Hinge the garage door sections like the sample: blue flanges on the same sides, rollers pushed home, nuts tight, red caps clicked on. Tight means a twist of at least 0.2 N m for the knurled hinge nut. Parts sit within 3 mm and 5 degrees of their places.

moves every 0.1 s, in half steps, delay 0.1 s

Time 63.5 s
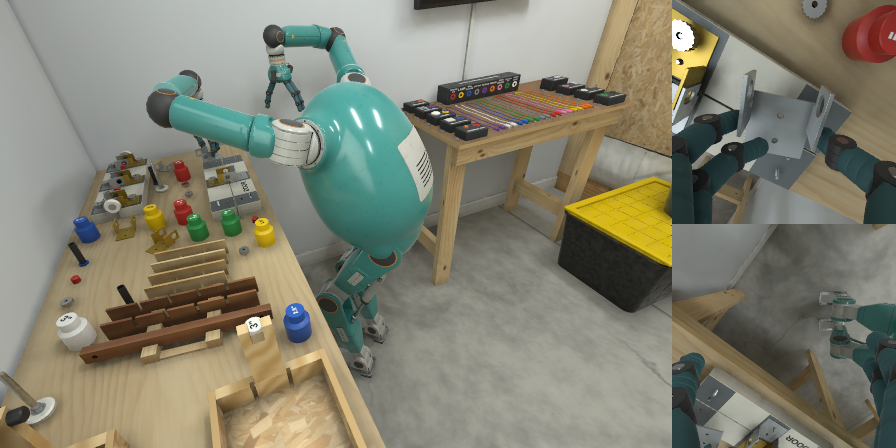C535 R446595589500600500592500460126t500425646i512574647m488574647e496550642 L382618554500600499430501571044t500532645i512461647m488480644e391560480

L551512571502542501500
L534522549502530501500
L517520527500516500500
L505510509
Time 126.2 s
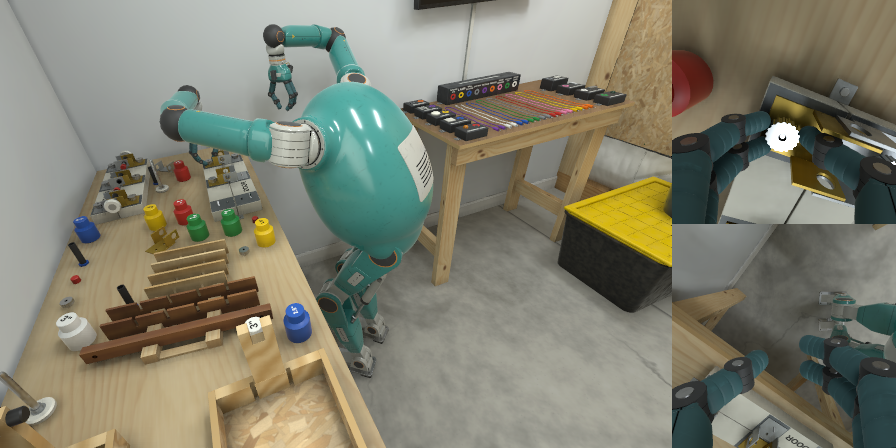C535 R446595589500600500592500460025t500478645i512520647m488520647e496550642 L372631558501600500575499566022t500520645i512481647m488482647e390572485

hold
Lt500496500i500505500m500505500
Lm500505500
L497498501t500496500i500505500m500505500
Lt500498499i500502499m500503499
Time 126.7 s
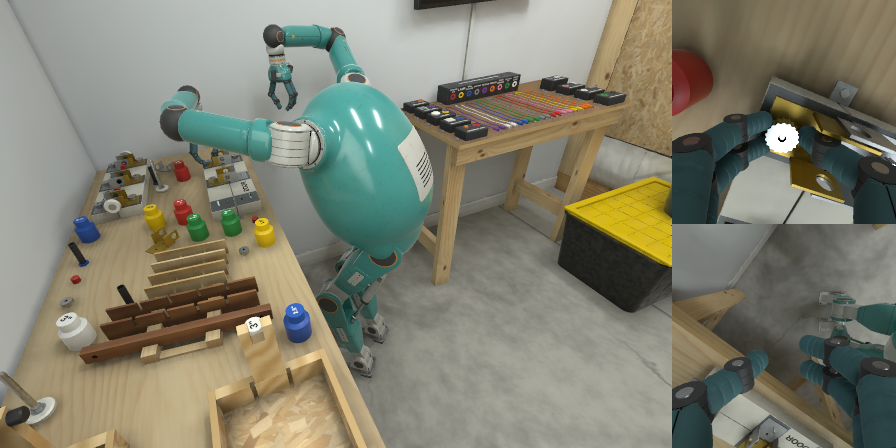C535 R446595589500600500592500460025t500478645i512520647m488520647e496550642 L372631558501600500575499566019t500519646i512483647m488483647e390572486

Lt500480491i500514494m500515494
Lt500465480i500526487m500527486
Lt500459472i500531483m500534481
hold
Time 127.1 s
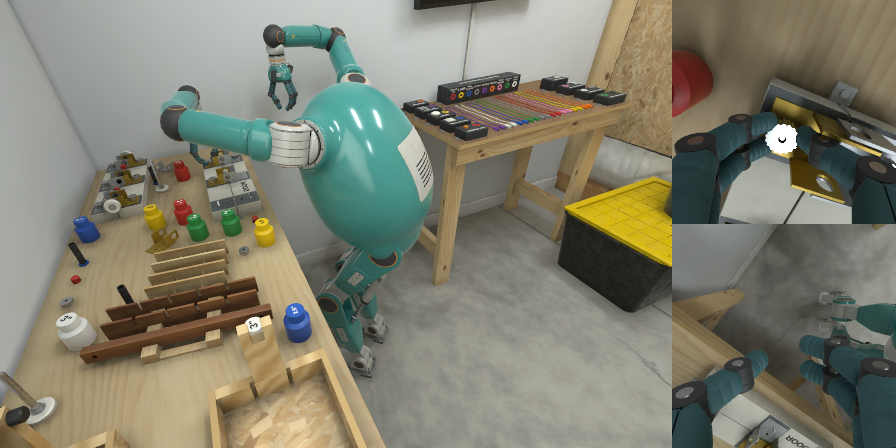C535 R446595589500600500592500460025t500478645i512520647m488520647e496550642 L372631558501600500575499566013t500516645i512488645m488484646e390572486

L500498500500504500500i500529484m500535481
L501498498500516500500
L499498497500528500500
L499498497500534500500
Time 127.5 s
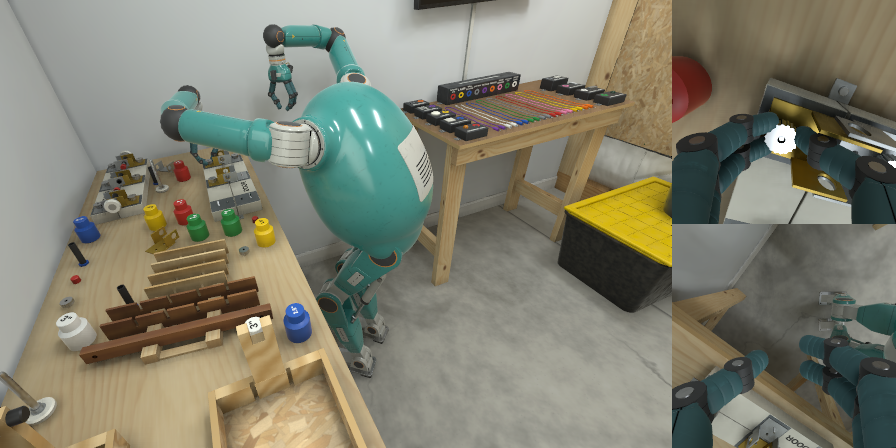C535 R446595589500600500592500460025t500478645i512520647m488520647e496550642 L372631558501600500584500555013t500516644i512488645m488484646e390572486

L499498497500536500500
L499498497500536500500
L499498497500534500500
L499498497500524500500
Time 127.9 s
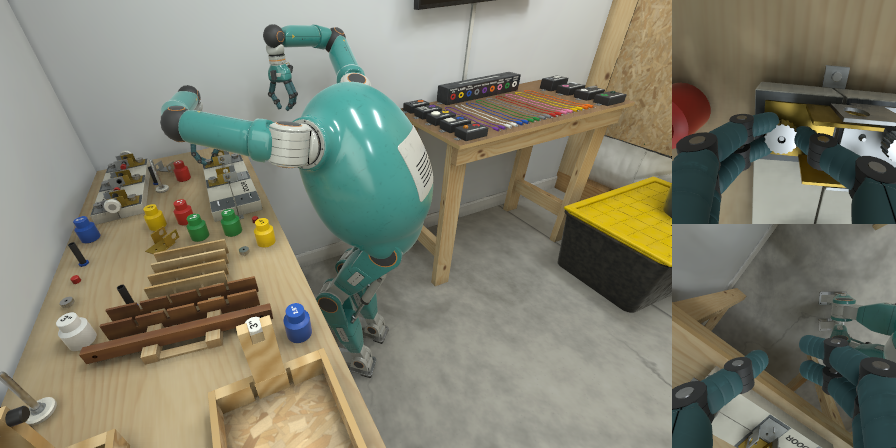C535 R446595589500600500592500460025t500478645i512520647m488520647e496550642 L372631558501600500594500533013t500516644i512488645m488484646e390573486

L499498497500516500500
L499498497500514500500
L499498497500514500500
L499498497500514500500
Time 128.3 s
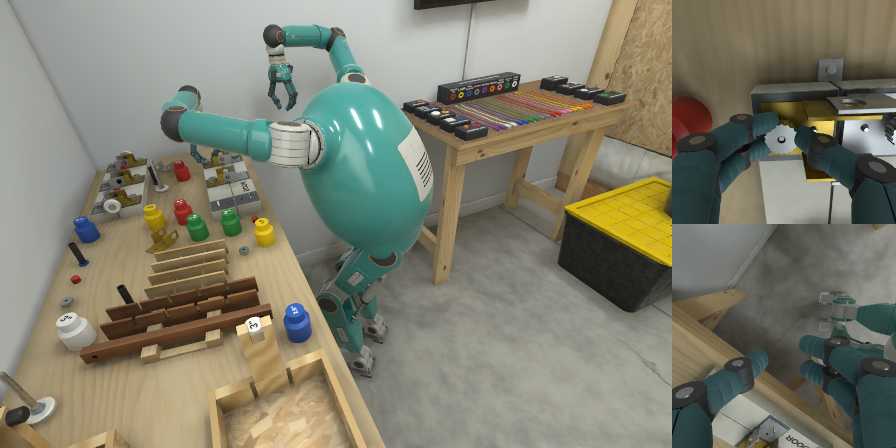C535 R446595589500600500592500460025t500478645i512520647m488520647e496550642 L372631558500600500597500525013t500516644i512488645m488484646e390573486

L499498497500514500500
L497498497500514500500
L496498498500514500500
L496498498500512500500
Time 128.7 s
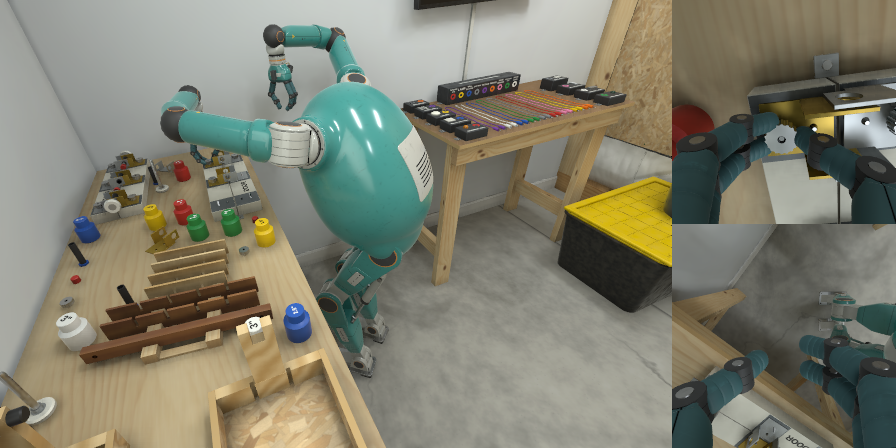C535 R446595589500600500592500460025t500478645i512520647m488520647e496550642 L372631558500600500599500517013t500516644i512488645m488484646e390573486

L499498497500512500500
L500500500500500500500
hold
hold
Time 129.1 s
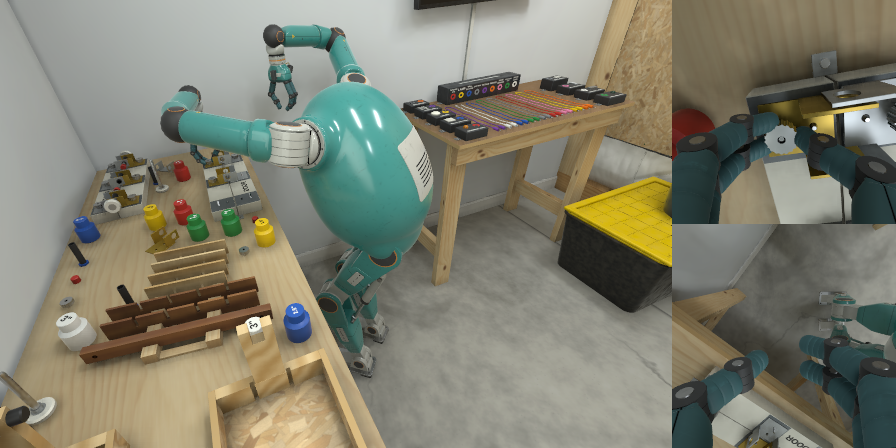C535 R446595589500600500592500460025t500478645i512520647m488520647e496550642 L372631558500600499599500516013t500516644i512488645m488484646e390573486

Li500528485m500535480
hold
Lt500466479i500524488m500531484
Lt500484493i500511496m500514495
Lt500501500i500499500m500499500
Lt500502500i500498500m500498500
Lt500502500i500497500m500497500
Lt500503500i500497500m500497500
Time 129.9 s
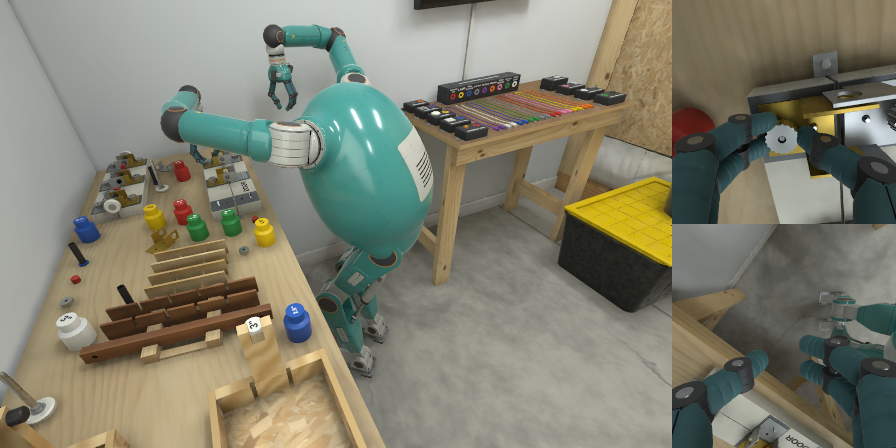C535 R446595589500600500592500460025t500478645i512520647m488520647e496550642 L372631558500600500599500516018t500519645i512486646m488481647e390573486

hold
Li500498500
hold
L500500500
Lt500502500
hold
L500498500
L501468498500498500500
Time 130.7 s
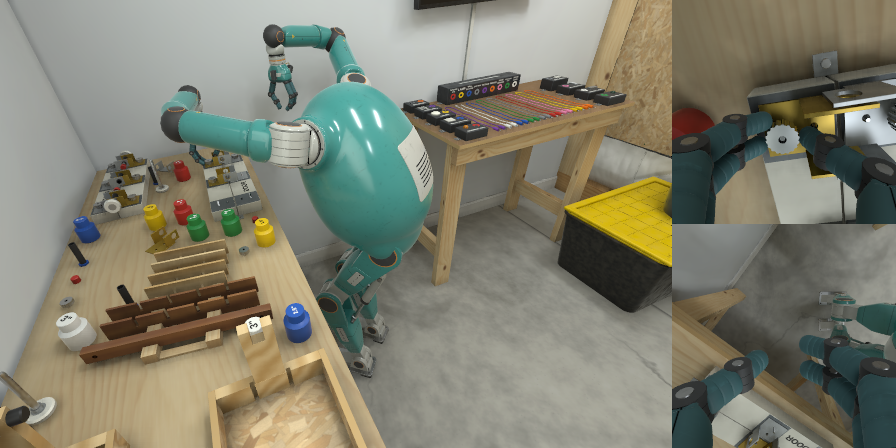C535 R446595589500600500592500460025t500478645i512520647m488520647e496550642 L372631558500600499599500516023t500521644i512482646m488479647e390573486

L499432493500496500500
L487420464500490500500t500499500i500497500m500499499
L472436426500484500500t500500501m500499500
L461462395500480500500t500501501i500496501m500499500
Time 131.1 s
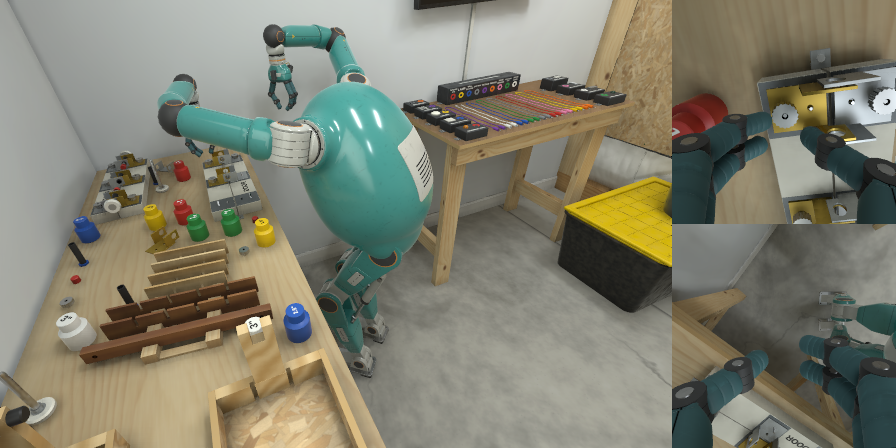C535 R446595589500600500592500460025t500478645i512520647m488520647e496550642 L370618553500600499598500521024t500522644i512481646m488479647e389566479

L457486383500478500500
L458500381500478500500
L457500383500480500500
L457502383500478500500
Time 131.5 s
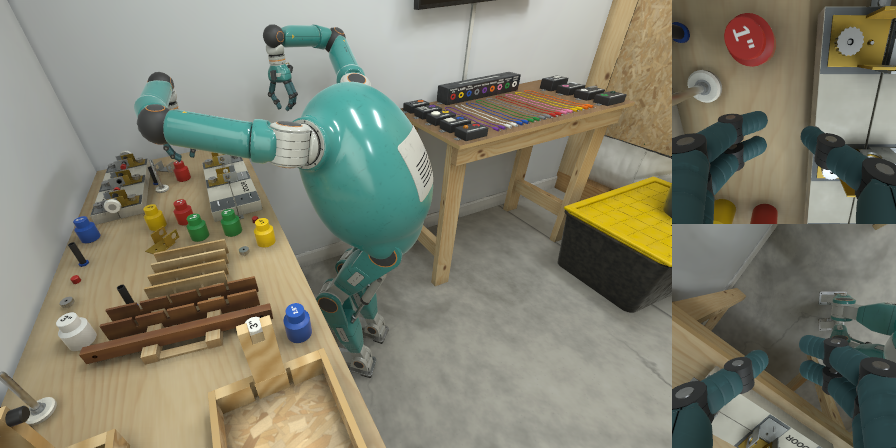C535 R446595589500600500592500460025t500478645i512520647m488520647e496550642 L361615528500600500593500536027t500522645i512479647m488478647e388566456

L457502383500478500500e512492412
L455502382498480499500
L457500383498480499500
L458500381500478500500
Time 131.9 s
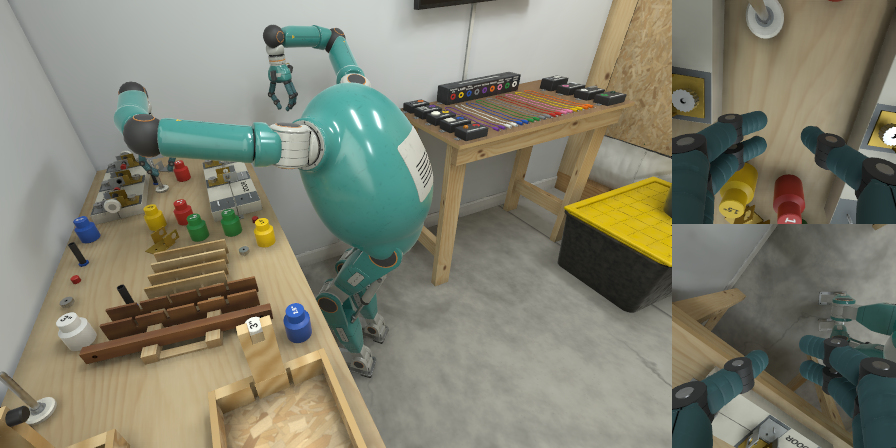C535 R446595589500600500592500460025t500478645i512520647m488520647e496551642 L351615503500600500587500550027t500523645i512478647m488478647e391565438

L457502379500478500500
L456502380500478500500
L455500382500478500500
L457500383500480500500
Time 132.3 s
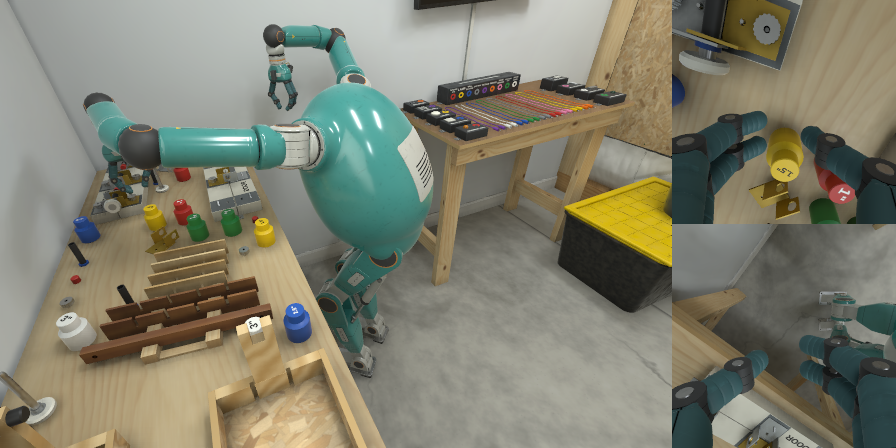C535 R446595588500600500592500460025t500478645i512520647m488520647e496551642 L342616477500600501577499564027t500523645i512478647m488478647e397566425

L458500381498480499500e519496469
L458502381498478499500
L457502383499478502500
L458506386499480502500
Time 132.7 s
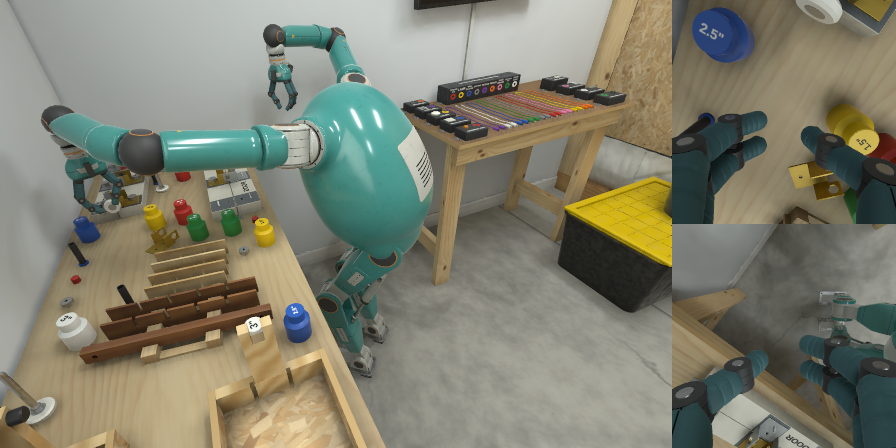C535 R446595589500600500592500460025t500478645i512520647m488520647e496550642 L331616448501600501564499577027t500523645i512478647m488478647e400566419

L460502393499480502500
L467508411500484500500
L475516434498488499500
L486514462
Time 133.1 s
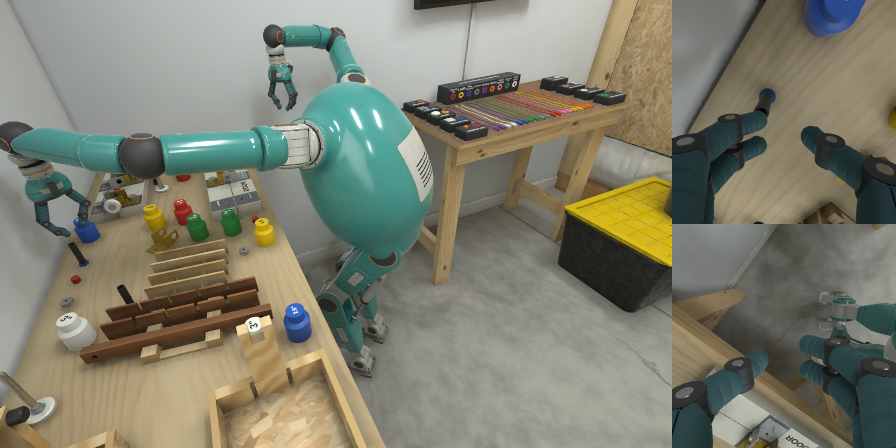C535 R446595588500600500592500460025t500478645i512520647m488520647e496550642 L325617430501600501555499583027t500523645i512478647m488478647e398569422

hold
hold
L500500500
L500500500t500499500i500502500m500502500
